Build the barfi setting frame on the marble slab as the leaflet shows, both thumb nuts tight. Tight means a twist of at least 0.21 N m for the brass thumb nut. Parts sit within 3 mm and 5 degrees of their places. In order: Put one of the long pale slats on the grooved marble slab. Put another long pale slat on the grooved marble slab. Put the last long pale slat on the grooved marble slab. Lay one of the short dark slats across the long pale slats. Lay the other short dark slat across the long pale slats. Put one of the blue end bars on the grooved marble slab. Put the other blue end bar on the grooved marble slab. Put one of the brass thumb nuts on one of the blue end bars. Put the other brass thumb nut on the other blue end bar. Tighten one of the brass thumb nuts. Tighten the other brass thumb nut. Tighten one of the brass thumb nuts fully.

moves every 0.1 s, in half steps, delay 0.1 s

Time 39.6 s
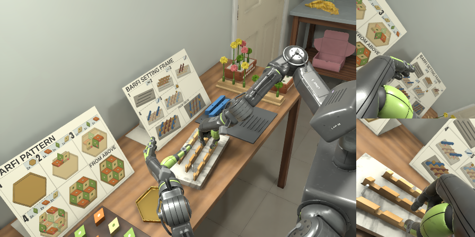C536 R516704498488599506414487550008t515531624i515562626m506544567r490541560l478541553e601643534 L483656440540489591591490459096t515512623i521394624m504394625r487393622l472396602e509724352

R538494551515504533500m500500505r500499505e571512522
R541494556515502531500r500500502l501499504e576514517
R543494558514502525500m500500502r500500502e582526520
R538494551511504516500m500500502e570530518
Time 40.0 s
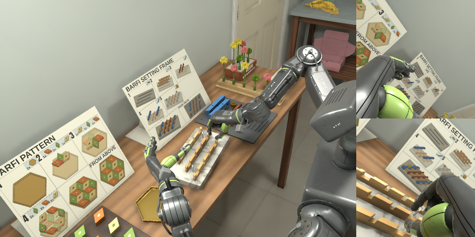C536 R524703510466592517421462549007t515532624i515562626m507543572r490540565l479539558e618647539 L483656441540489591591490459096t515512623i521394624m504394625r487393622l472396602e509724352

R529498544509504508500e555530513
R524498539506504501500e545524508
R522498536504504499500e546518506
R527496543505504497500
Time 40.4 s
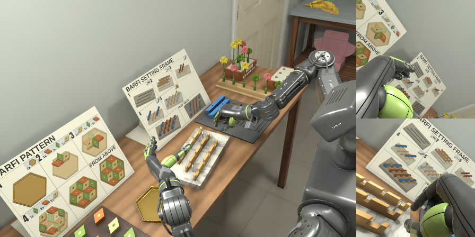C536 R530703520462590523425456549007t515532624i515562626m507543574r490540566l479539559e629652541 L483656441540489591591490459096t515512623i521394624m504394625r487393622l472396602e509724352

R532498552505504497500
R530498548505504497500
R526498539505504497500
R524498537503504494500
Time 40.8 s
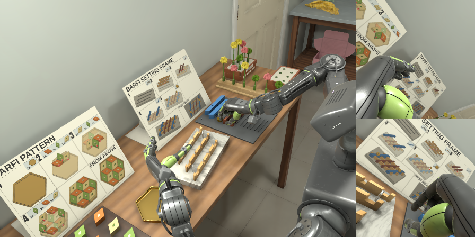C536 R536703530464590527425456549007t515532624i515562626m507543574r490540566l479539559e640658541 L483656441540489591591490459096t515512623i521394624m504394625r487393622l472396602e509724352

R524500541499502494500
R529502554492504486500
R536502565485504479500
R534502563480504476500
